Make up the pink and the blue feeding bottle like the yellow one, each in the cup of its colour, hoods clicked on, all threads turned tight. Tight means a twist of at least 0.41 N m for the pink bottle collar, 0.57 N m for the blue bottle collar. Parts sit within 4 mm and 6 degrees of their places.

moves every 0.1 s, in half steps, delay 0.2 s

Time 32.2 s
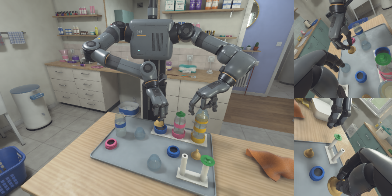C526 R520594389500600499538500408004t517537624i524555625m506558625r487542558e429532448 L560582378500600500599500513088t517506624i528401625m506401625r487460566e622537459

R582468555t501506498i500497499r500499501
R578476553i500498499
R562490541e550498490
R543502528t500505499r500500501
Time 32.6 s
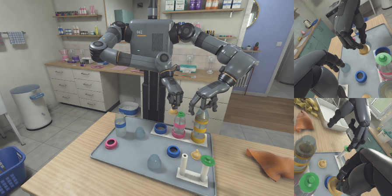C526 R538587401500600500538500408004t517537624i524555625m506559625r487542558e441533445 L560582378500600500599500513088t517506624i528401625m506401625r487460566e622537459

R520506514
hold
hold
hold
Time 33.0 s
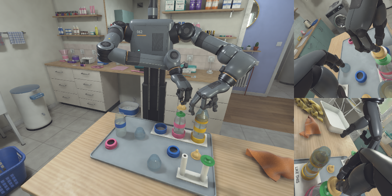C526 R546587406500600500538500408004t517536624i524555624m506558625r487542559e446533444 L561582378500600500599500513088t517506624i528401625m506401625r487460566e622536459

hold
hold
R502510503
R503524505
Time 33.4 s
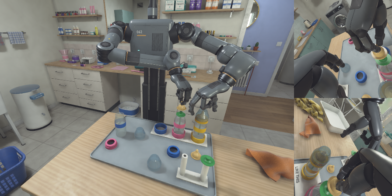C526 R546587406500600500538500408004t517536624i524555624m506559625r487542560e446533444 L560582378500600500599500513088t517506624i528401625m506401625r487460566e622536459

R501534506
R500536504
R501532502
R500524500
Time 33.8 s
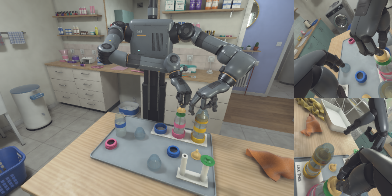C526 R546593407500600500538500408004t517536624i524555624m506559625r487542560e447536445 L560582378500600500599500513088t517506624i528401625m506401625r487460566e622536459

R500512500
hold
Rt501506498
Rt501507498m500496499
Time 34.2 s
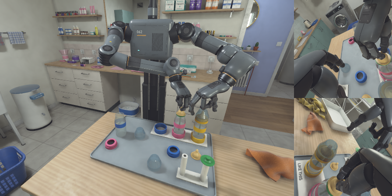C526 R546596407500600499539500408004t517537624i524555624m506558625r487542560e447537446 L560582378500600500599500513088t517506624i528401625m506401625r487460566e622536459

Rt501505499m500497499
R500506500t500502500i500499500m500499500
Rt500499500i500501500m500501500
Rt500499500i500502500m500502500
R498498501t500498500i500502500m500502500
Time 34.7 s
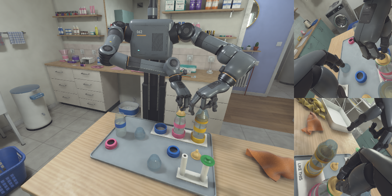C526 R546596407500600500538500408005t517536624i524556625m506559625r487542560e447538446 L560582378500600500599500513088t517506624i528401625m506401625r487460566e622536459

R498474501t500497500i500503500m500503500
R495450498501500497500t500493500i501506500m500506500r500500501e487474489
R469440497506498490500t500489499i501511500m500511499r500499504
R436444497510496481500t500486499i501515500m500514500r500499505 L494500501
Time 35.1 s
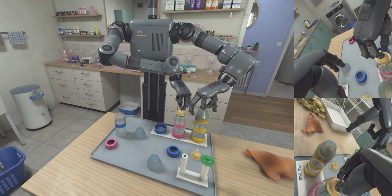C526 R546591407501600500539500408012t517532624i525559624m506562625r487542560e446535445 L560582378500600500599500513088t517506624i528401625m506401625r487460566e622537459

R410452495511496475500t500484499i502518500m500517500r500499505 L471508502500496500500
R396462494512496473500t500482500i502519500m500518500 L446520505500492500500
R391468495512496473500t500482500i502519500m500518500r500500502e378484557 L420532508500490500500
R394472495513496474500t500481500i502518500m500518500 L406538509500488500500
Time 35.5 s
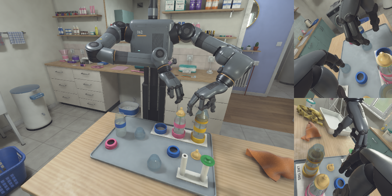C526 R529581406517598508541500409048t517515623i526579624m506581625r487540565e423533451 L555584379500600500599500516088t517506624i528401625m506401625r487460566e621539458

R398474493513494474500t500484500i501513501m500515500r500500501 L402542509500486500500
R398476493513494474500t500489500i501510500m500508500 L402542509498486501500
R395478493516496475500 L398542511498486501500
R393480494516496475500 L398540511497486499500
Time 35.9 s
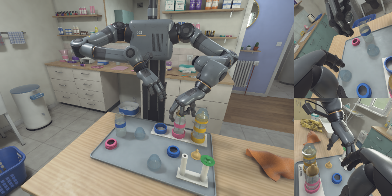C526 R507575406535592517545500411089t516494624i528598625m506600625r487540566e401527466 L535593380500600501597500526088t517506624i528401625m506401625r487460566e613546454

R392482492515496473500 L397542512499486498500
R394482491515496473500 L397542510498486501500
R395482493514496476500 L399542509498486501500
R396482494516494475500 L400544510498486501500
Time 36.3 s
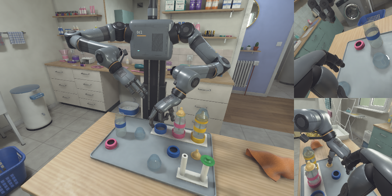C526 R485570404551581527547500412091t517493624i528600625m506600625r487540566e390518479 L513602382501600500593499536088t517506624i528401625m506401625r487460566e601556449

R396484494516494475500 L400542510498486501500
R396484494516494475500 L400542510500486500500
R397484496516494475500e498514513 L399542509500486500500
R397486496517494472500 L400542510498486501500
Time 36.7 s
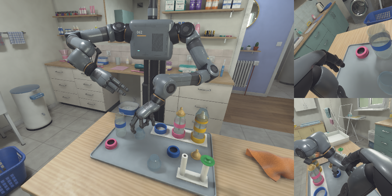C526 R463566403564568537550500413091t517493624i528600625m506600625r487540566e386520488 L491611384500600501589499545088t517506624i528401625m506401625r487460566e585564447

R400486494516494475500 L402542509498486501500
R408490496515494478500 L402544509497486499500
R425490497513496481500 L402542509498486501500
R448494497511496487500 L411538509498488501500e418492493
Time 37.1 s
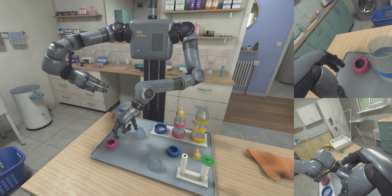C526 R442562403573551545553500415091t517493624i528600625m506600625r487540566e387524487 L469620386500600500584499554088t517505624i528401625m506401625r487460566e565568447

R474496499506498494500 L432530506498490501500e439486489
L454522503498492501500
R503500501 L476512502
L494504501500498500500
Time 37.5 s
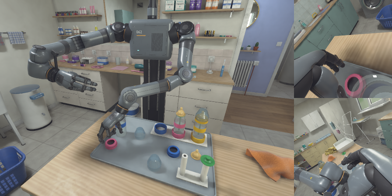C526 R434561402576544549554500416091t517493624i528600625m506600625r487540566e388525485 L453627388500600500580500561088t517505624i528401625m506401625r487460566e551566446

L502500499
hold
hold
hold
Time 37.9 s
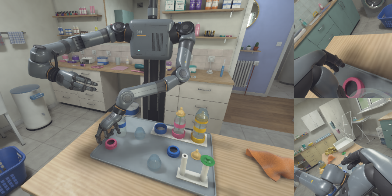C526 R435561402576544549554500416091t517493624i528600625m506600625r487540566e388525485 L452627388500600500579500561088t517505624i528401625m506401625r487460566e549566446

L503510501t500496500i500504500m500504500
L504520500
L504530500i500504500
L503534501t500497500i500504500m500504500
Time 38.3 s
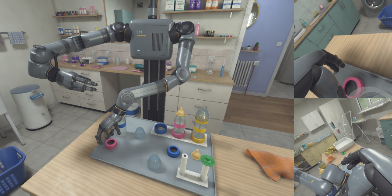C526 R435561402576544549554500416091t517493624i528600625m506600625r487540566e388525485 L453629388500600500579500561082t517502624i528404625m506404625r487460566e549567447

L501534502t500497500i500504500m500504500
L500528500i500504500m500504500
L500520500t500497500i500504500m500504500
L500512500t500497500i500504500m500505500
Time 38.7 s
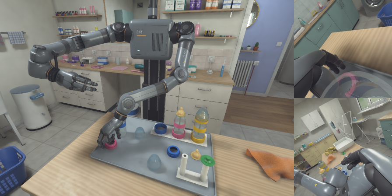C526 R435561402576544549554500416091t517493624i528600625m506600625r487540566e388525485 L453636388500600500579500561074t517499624i528409625m506408625r487460566e547567448

Li500504500m500505500
Lt500498500i500504500m500505500
Lt500498500i500504500m500505500
Lt500498500i500504500m500505500
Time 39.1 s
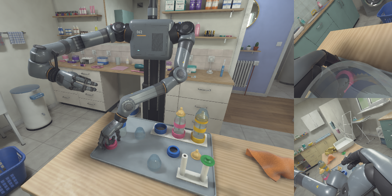C526 R435561402576544549554500416091t517493624i528600625m506600625r487540566e388525485 L453638388500600500579500561066t517496624i527413625m506414625r487460566e546567448

Lt500498500i500504500m500505500
Lt500498500i500505500m500506500
Lt500497500i500505500m500506500
Lt499502500i500505500m500500499
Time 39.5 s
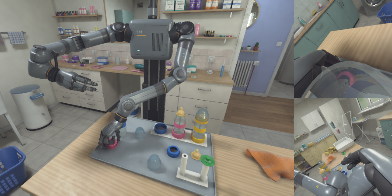C526 R435561402576544549554500416091t517493624i528600625m506600625r487540566e388525485 L453638388500600500579500561059t517495624i527418625m506419625r487460566e546567448

Li500505500
Lt500497500i500501500m500503499
Lt501491500i500501500m500505500r500500498
Lt501487499i500503499m500507499r500500497
Lt501489500
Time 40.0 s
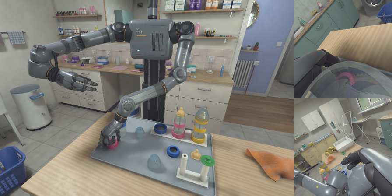C526 R435561402576544549554500416091t517493624i528600625m506600625r487540566e388525485 L453637388500600500579500561058t517495624i526421625m506421624r487460566e546567448

Lt500489500i500506499m500507499r500500497
Lr500500497
L500498500
L500476500500494500500i500505500r500500497
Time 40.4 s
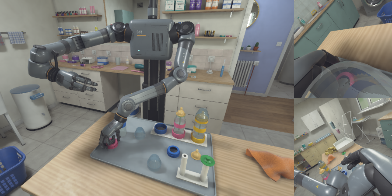C526 R435561402576544549554500416091t517493624i528600625m506600625r487540566e388525485 L453637388500600500579500561056t517494624i526422624m506422625r487459563e546567448

L500448500500484500500
L499418503500476500500e518504499
L500398500500470500500t501488500r500499498e517498490
L500390500500468500500e508494489
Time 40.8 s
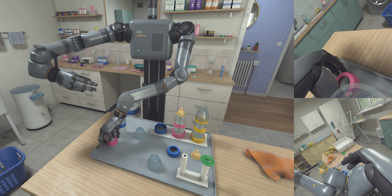C526 R435561402576544549554500416091t517493624i528600625m506600625r487540566e388525485 L453627388500600500572500569056t517495624i526422625m506422625r487459559e548568449

L503392501500468500500
L531406506499468498500r500499498
R503502501 L562426513499468498500
R523508501 L589446519500468500500
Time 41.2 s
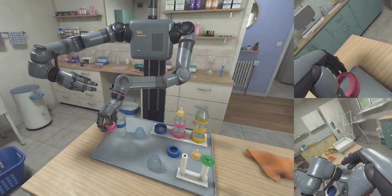C526 R434561402576544549554500416091t517493624i528600625m506600625r487540566e388525485 L456605388500600500554500584056t517495624i526422625m506422625r487458558e550568448

R550518499 L601458521500468500500
R574530497 L607466523501468497500
R592536496 L606470521501468497500e559516531
R598540495 L606474521502468499500
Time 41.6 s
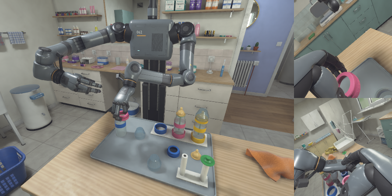C526 R444565402576544549554500416091t517493624i528600625m506600625r487540566e389528485 L476595393500600499533501595056t517495624i526422625m506422625r486458556e562573455

R598542495 L606476521502468499500
R599544497 L607478523501468497500
R599544497e525528475 L609480522501468497500
R599544497e527526471 L609482522502468499500
